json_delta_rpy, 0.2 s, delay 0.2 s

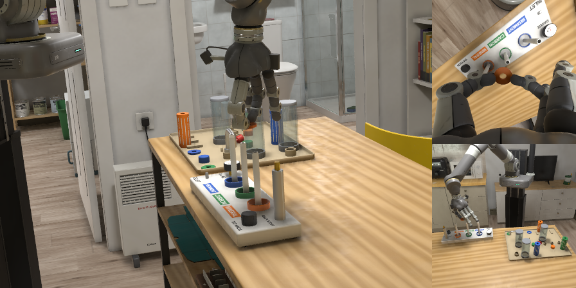R 654 -176 194, -7 4 -100, 16 99 3, 27, tips 0 -28 158, 30 110 169, 0 22 160, -30 100 174. Base. Camera 951 -1618 534, -24 94 -25, 97 23 -7

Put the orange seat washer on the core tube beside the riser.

{"arm": {"position": {"x": 6.6, "y": -15.7, "z": 6.0}, "rotation": {"roll": 0.1, "pitch": -0.2, "yaw": -0.9}, "grip": 0.08}}
